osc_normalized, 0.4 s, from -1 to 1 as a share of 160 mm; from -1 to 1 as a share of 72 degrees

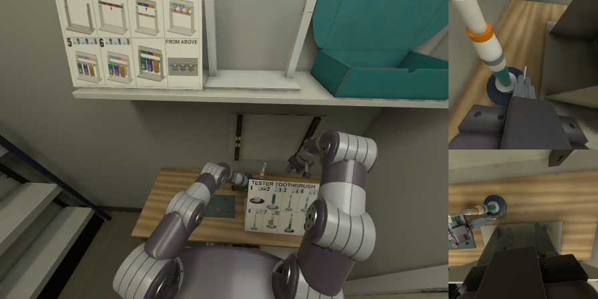R 531 -335 1101, 20 2 -98, 9 -100 0, 46. L 535 -184 926, 11 -80 -59, -99 -5 -12, 2. Base. Camera 26 2 1739, 71 4 -70, 5 -100 0

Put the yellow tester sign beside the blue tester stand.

[-0.002, 0.001, 0.001, 0.000, 0.000, 0.000, 0.03, 0.005, 0.007, -0.039, 0.001, 0.029, -0.003, 1.00, 0.000, 0.000, 0.000]
